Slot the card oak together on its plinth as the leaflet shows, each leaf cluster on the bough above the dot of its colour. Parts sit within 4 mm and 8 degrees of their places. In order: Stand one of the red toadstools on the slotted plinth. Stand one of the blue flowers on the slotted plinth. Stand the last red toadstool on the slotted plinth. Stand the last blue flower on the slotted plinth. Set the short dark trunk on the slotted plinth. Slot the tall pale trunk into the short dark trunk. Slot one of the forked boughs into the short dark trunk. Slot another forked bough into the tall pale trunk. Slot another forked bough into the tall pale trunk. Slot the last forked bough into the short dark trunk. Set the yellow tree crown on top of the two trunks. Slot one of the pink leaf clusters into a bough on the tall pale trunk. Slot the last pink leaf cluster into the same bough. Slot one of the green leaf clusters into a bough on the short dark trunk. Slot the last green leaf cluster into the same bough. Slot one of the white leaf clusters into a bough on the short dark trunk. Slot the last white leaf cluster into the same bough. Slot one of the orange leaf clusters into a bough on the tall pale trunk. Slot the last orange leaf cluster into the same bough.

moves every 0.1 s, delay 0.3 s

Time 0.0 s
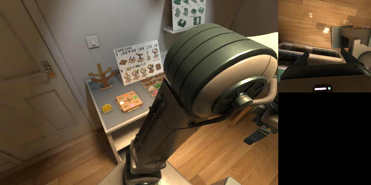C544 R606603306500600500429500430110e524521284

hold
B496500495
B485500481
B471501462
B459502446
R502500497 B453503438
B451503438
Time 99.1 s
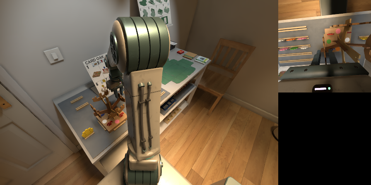C544 R471628376501600500429500430026e501523308

R489464488499485496500
R484474483499482495500
R479483479500481494500
R477491476500482495500
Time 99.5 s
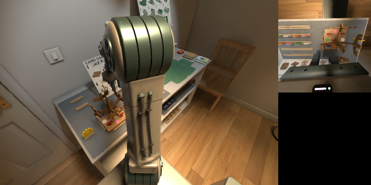C544 R469611374503600500437502422030e501521300

R476498475500482495500
R476504475500482495500
R475508475499481495500
R476510476499482495500
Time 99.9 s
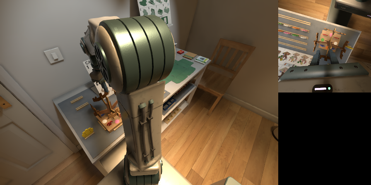C544 R460605364511599502461506408030e499520293

R477512477500482495500
R477513477500482495500
R478515477500482495500
R479518479500482495500
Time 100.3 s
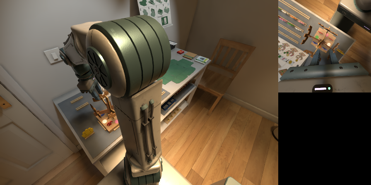C544 R450608354518598506488508401030e497520291

R479519480499481495500e493502516
R479521480499481495500
R481523482500482496500
R483525483500482496500
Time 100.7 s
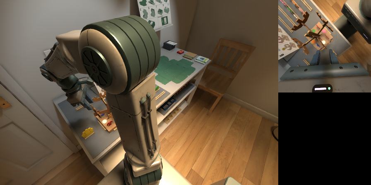C544 R440615344523597512516508402030e494521294

R485527485500482495500
R487530488500482495500
R490533491500482495500
R493537493499483496500
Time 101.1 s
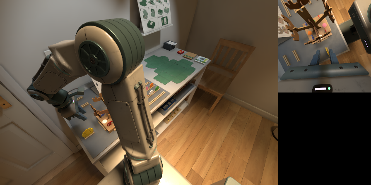C544 R432626336526595518543505410030e489523302

R495542496499485497500
R497543498500490498500e476519526
R499539499500496499500
R500531500500499500500
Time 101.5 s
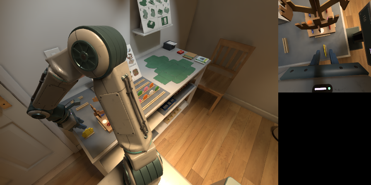C544 R428641333527593525565501424030e480528312

R500521500
R500513499
hold
hold
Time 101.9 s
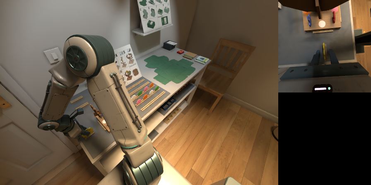C544 R428655332527592526570499429030e470535322

hold
hold
R500500501
R499500501500500500470
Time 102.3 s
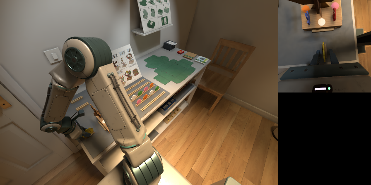C544 R428659332527593527570500429030e468537323

R499500501
hold
hold
R500498500
R500490500
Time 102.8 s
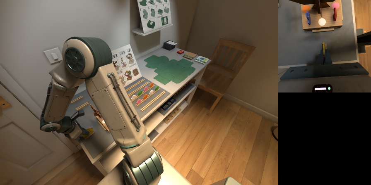C544 R427659332527593527570500429003e468537323

R500478500
R501464501
R502454502
R504448504
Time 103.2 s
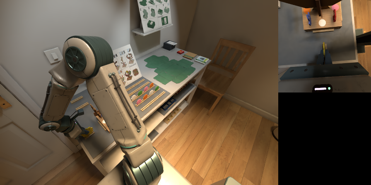C544 R427656332527593527570500429003e469536322

R506447506
R510447509
R514449513
R519452519
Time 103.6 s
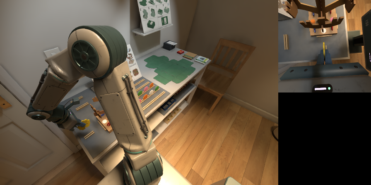C544 R428635334527593527570500429003e480528312

R523456523
R527461527
R530465531
R533472533
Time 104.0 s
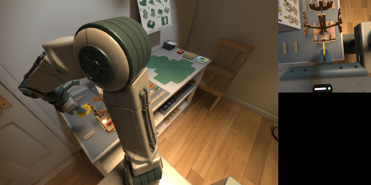C544 R435614340527593526570500429003e492521296

R534480533
R529494529
R522507523
R512514513
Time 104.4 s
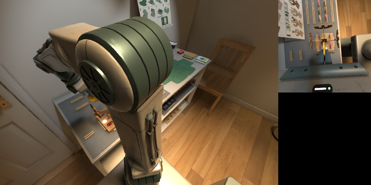C544 R449600353527593526570499429003e497520285

R505514504
R501509500
hold
R500501500
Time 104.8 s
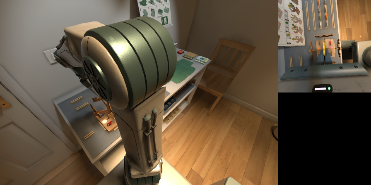C544 R456603361527593526570499429003e498520286

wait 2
R500501500
R500503500500499500500
R500504500
R500505500
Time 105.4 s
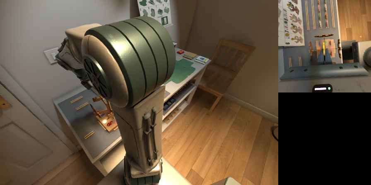C544 R457604361527593526570499429003e498520287

R500505500
R500505500
R500505500
R500505500
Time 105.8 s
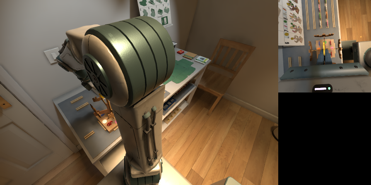C544 R457606361527593526571499429003e498520287

R500505500
R500505500
R500505500
R500505500
